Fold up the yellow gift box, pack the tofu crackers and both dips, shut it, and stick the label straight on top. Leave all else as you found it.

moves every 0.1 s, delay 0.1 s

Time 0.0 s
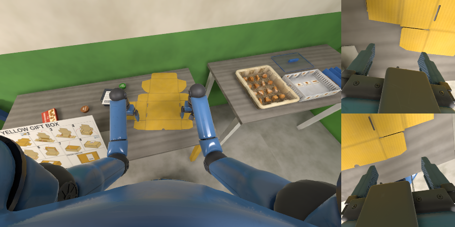C558 R530678356500600500600500494094e546643282 L436687358500600500600500493094e443647281

hold
R500497500 L500497500
R500490500e500491500 L500490500e500491500
R500481500e500482500 L500481500e500482500
R500476499e500478500 L500476500e500478500
R500476499e500479500 L500476499e500479500
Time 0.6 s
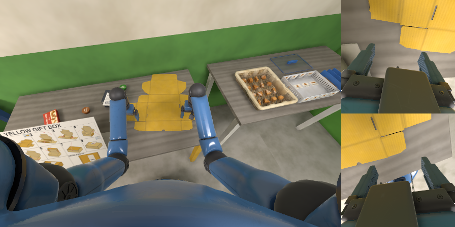C558 R530677356500600500600500494094e546644282 L436686358500600500600500493094e443648281

R500479500e500480500 L500479499e500480500
R500486500e500481498 L500486500e500481499
Re500489498 L500494500e500489499
hold
R500500500
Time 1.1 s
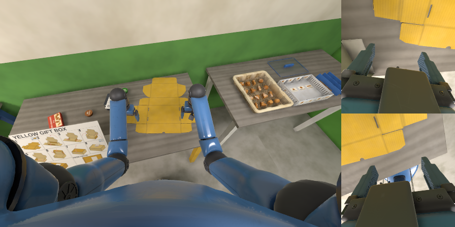C558 R530679356500600500600500494094e546643282 L436687358500600500600500493094e443647281

hold
hold
hold
B503499501
B509498502
B515496504
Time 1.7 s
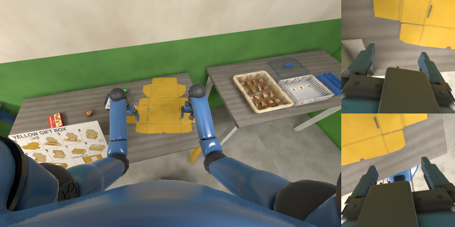C558 R530678357500600500600500494094e546643282 L436687359500600500600500493094e444647281

B521495506
B525494507
B529493507
B531492508
B533492509
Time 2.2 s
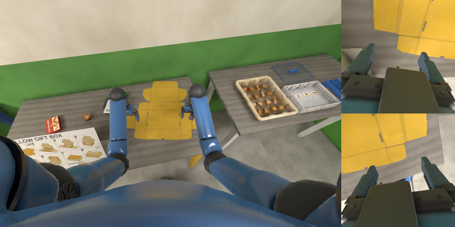C558 R530678356500600500600500494094e546643280 L436687358500600500600500493094e443647279

B533492509
B533492509
B532492508
B529493508
B525494507
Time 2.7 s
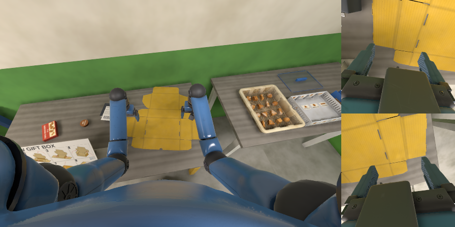C558 R530678356500600500600500494094e546643280 L436687358500600500600500493094e443647279

B521495506
B516496504
B510497503
B504499501
hold
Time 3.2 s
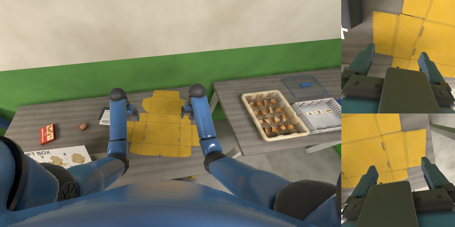C558 R530678356500600500600500494094e546643281 L436687358500600500600500493094e443647280

hold
hold
hold
hold
R495506488499486500500 L515509499500515500500
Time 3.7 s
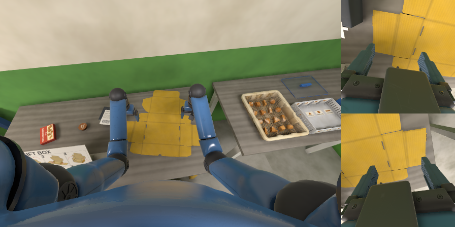C558 R530678356500600500600500494094e546643282 L436687358500600500600500493094e444647281

R490511475499471500500 L530517496500529500500
R488512469499466501500 L535520493500534500500
R488512469499466501500 L535519493500534500500
R488513469499466501500 L535519494500534500500
R488513470499466501500 L535520495500534500500
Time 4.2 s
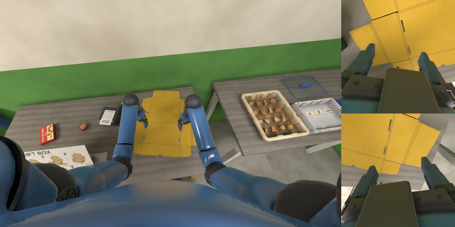C558 R525684343500600498589501546094e546647272 L452696356500600500582500442094e447648278

R487513471499466501500 L535521495500534500500
R487513471499466501500 L535521495500534499500
R488513470499466501500 L535520494500534499500
R488512470499467501500 L535519494501534500500
R488512470499467501500 L534519495501534500500
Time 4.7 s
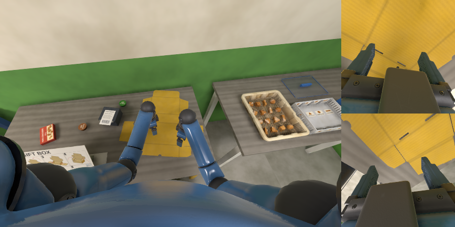C558 R518692326500600496542503591094e548650258 L472708353499600500529500404094e452648275

R489512473499469502500 L531518496500531499500
R494508483499480501500 L519511497500519499500
L506503499
L501500500500501500500
hold
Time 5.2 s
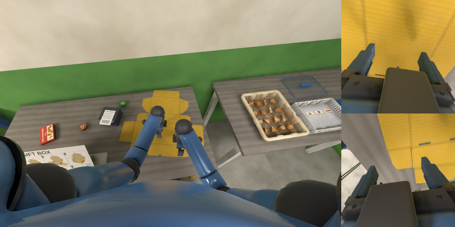C558 R514696317500600495507505600094e550651250 L482714351500600500493500400094e455648276

L499501500
L499510500
L500519499
L499517498
R501502499 L499510498
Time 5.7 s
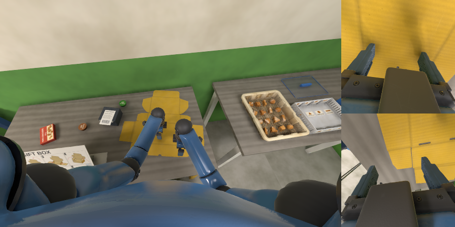C558 R514696317500600495507505600094e550651250 L482719351500600500493500400094e455648277

R511513494 L499504498
R520523490 L500504498
R516518492 L505504495
L511504493
L514505492
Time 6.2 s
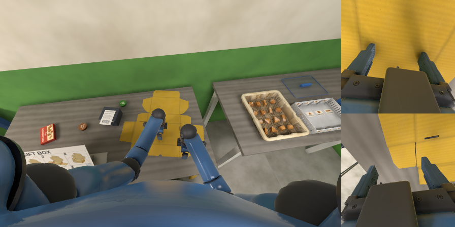C558 R520703314500600495507505600094e553652245 L483720350500600500493500400094e456648277

L513505492
L509506493
L504507495
hold
L501507497500499500500
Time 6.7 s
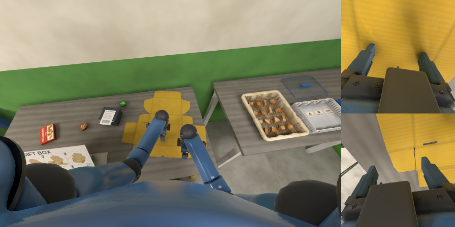C558 R520702314500600495507505600094e554652245 L488720348500600500493500400094e457648276

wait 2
R508504521500515500460
R517508541500530499460
R520509548501535499460
R520509548501535499500
R520509548501536499500
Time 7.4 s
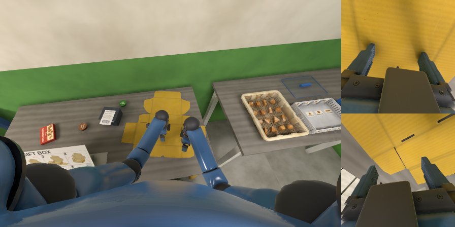C558 R526705328499600495542504591094e551651255 L488720348500600500493500400094e457648276

R519509548502536498500
R519510548502535498500
R520510548502535499460
R520510548501535499460
R519512547501534499460
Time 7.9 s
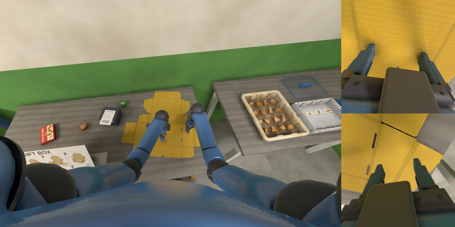C558 R535710351499600498586502550063e549646276 L488720348500600500493500400094e457648276

R517515543502531499460
R514515535502526500460
R508509521501515500467
hold
hold
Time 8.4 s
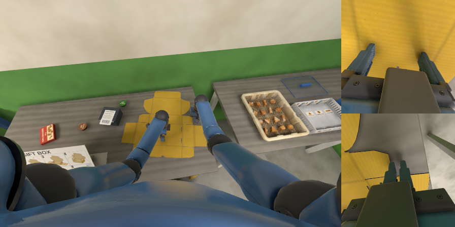C558 R544717373500600499600500496011e550634298 L488720348500600500493500400094e457648276

R500501500
R500501500500500500500
hold
R500502501
R498507501
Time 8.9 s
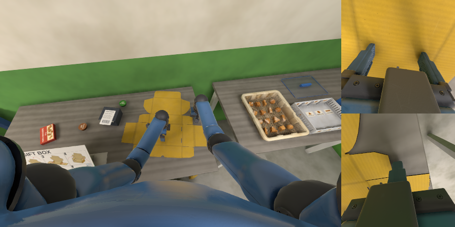C558 R545718374500600500600500494000e550634298 L488720348500600500493500400094e457648276

R496511501
R494508501
R493503501
R495500500
R496497500
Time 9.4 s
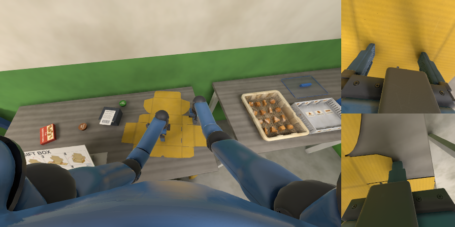C558 R543721374500600500600500494000e549632300 L488720348500600500493500400094e457648276

R496491500
R495485500500500502500
R491481501500500509500
R487480501501500515500
R482482501501500518500
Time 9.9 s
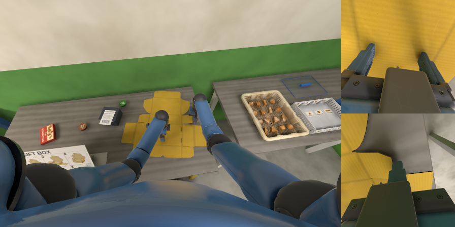C558 R541714374496600500600504494000e550634298 L488720348500600500493500400094e457648276

R478487501500500516500
R472492501500500506500
R468495502499500495500
R464498503499500491500
R463505503500500491500
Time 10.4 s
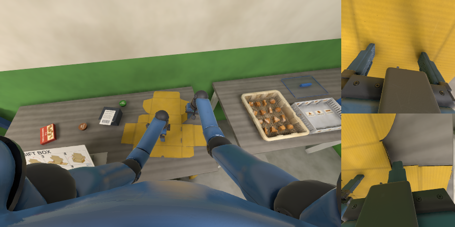C558 R529707375481598501598519494000e548635296 L488720348500600500493500400094e457648276

R469516503500500497500
R478524502500500502500
R489525501
R497522501
R501517500500500501500
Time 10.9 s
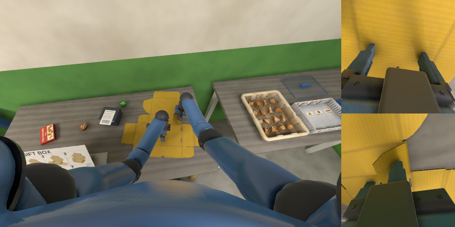C558 R515716375487599501599513494000e540629302 L488720348500600500493500400094e457648276

R502509499500500500500
R507490500500500498500
R514476501499500495500
R527473501500500492500
R537480497500500489500
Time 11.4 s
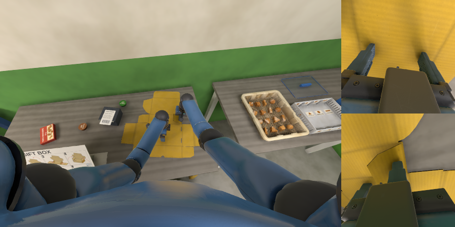C558 R517714375489599500599511494000e541631301 L488720348500600500493500400094e457648276

R532489480499500492500
R522496463
R517503451
R515506446
R513508444
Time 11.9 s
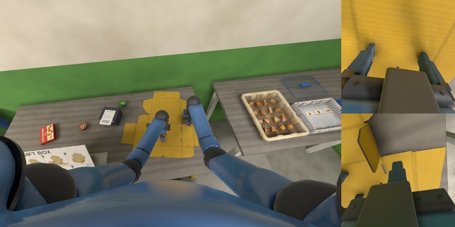C558 R532709361500600500600500494000e547643283 L488720348500600500493500400094e457648276

R512508444
R512509444
R512511445
R512515447
R511517452
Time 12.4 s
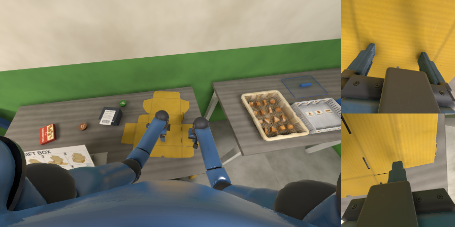C558 R539713330500600500600500494000e553652251 L488720348500600500493500400094e457648276

R506512471
hold
R500501501
hold
hold
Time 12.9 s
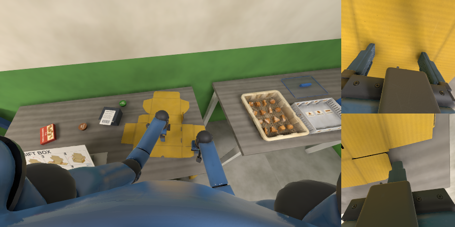C558 R541718316500600500600500494000e555652238 L488720348500600500493500400094e457648276

hold
R498506502
R496511502500499500500
R494509502
R493503501
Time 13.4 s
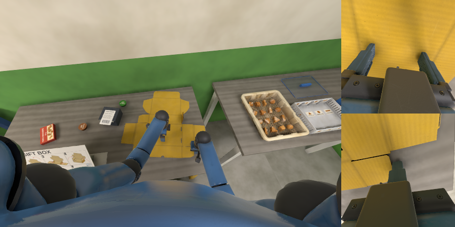C558 R540721316500600500600500495000e555652239 L488720348500600500493500400094e457648276

R494499501
R496497501
R497491501
R495485501500500502500
R492481502500500509500
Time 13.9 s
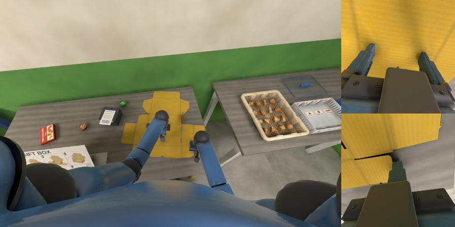C558 R539718316500600500600500495000e555652239 L487720348500600500493500400094e456648276

R488479502500500515500
R483481502501500518500
R478486503501500516500
R472491503500500506500
R468495503500500495500
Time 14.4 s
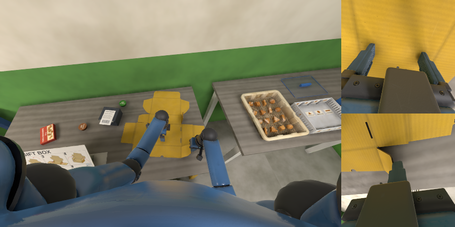C558 R531708317477597501597523495000e554651237 L487720348500600500493500400094e456648276

R465498503500500491500
R464504502499500492500
R469515502499500497500
R477524502500500502500
R488525502
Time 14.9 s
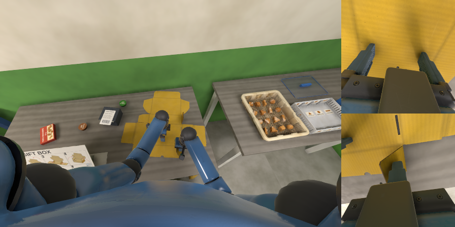C558 R513712318488599500599512495000e554652245 L488720348500600500493500400094e457648276

R498522501
R502516499500500501500
R503508498 L499506499
R506490500500500498500 L496502502500498500500
R514476501499500495500 L491496506500495500460
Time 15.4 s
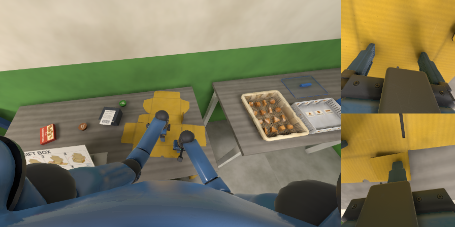C558 R512719317486599501599514495000e554652245 L488720348500600500493500400094e457648276

R526473501499500492500 L480489513500485500460
R534476499499500489500 L469485519500474500460
R522467499500500492500 L463489521500467500500
R504460502 L462493523500465500460
R486479515500500500500 L461497523500465501460
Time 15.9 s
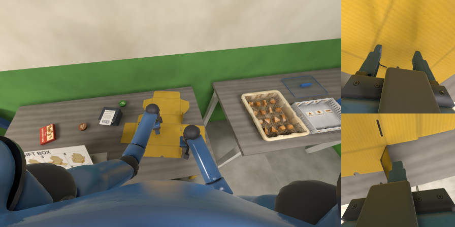C558 R523702317499600500600501495000e554652243 L473715356500600500535500406060e454647279

R474505530500500501500 L461499523500465501460
R469517537500500502500 L461501524500465500460
R469519537500500502500 L461501524500465500460
R470526536500500502500 L461502524500465501500
R472530535500500503500 L462504525500465501460
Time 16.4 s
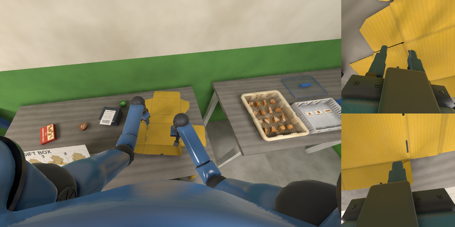C558 R509704334497600500600503495000e547650261 L452715370500600500586500449038e449643291

R476532533 L464507524500466500469
R478526529501499503500 L468508520500470500500
R486514516 L481505511500482501500
R494504504 L494501502
hold
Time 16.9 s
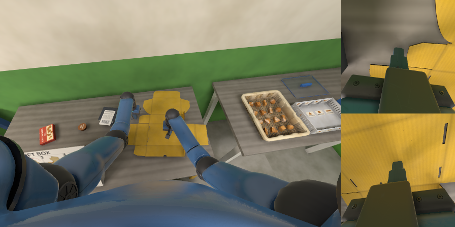C558 R498716346493600499600507495000e538644276 L436718378500600499600500496000e442635302

hold
hold
hold
hold
hold
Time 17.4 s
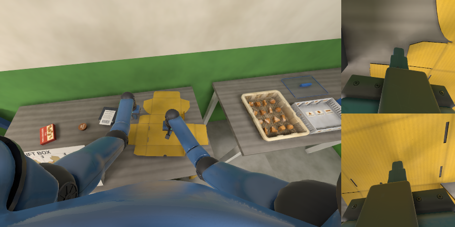C558 R497716347493600500600507496000e537644276 L436718379500600499600500495000e442635303

hold
hold
hold
hold
R500500499
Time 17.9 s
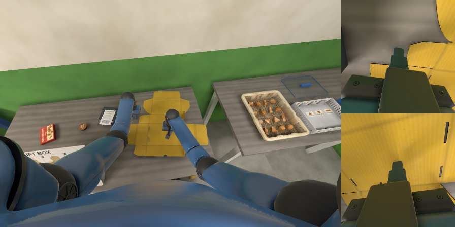C558 R498716347493600500600507496000e537644277 L436718379500600500600500495000e442635303

R500500499
hold
hold
R505507501500499500500 L503500496500498500500
R510513501500497500500 L506501494500497500500
R508514499 L507506495500498500500
